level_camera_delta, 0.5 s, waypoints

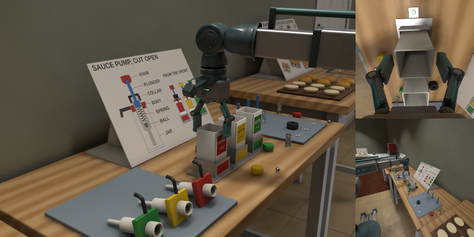R 83 312 907, 0 100 -1, -80 0 60, 73. Base. Camera 425, 0 29 96, 100 1 0

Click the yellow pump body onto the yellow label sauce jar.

R500470498501501500502
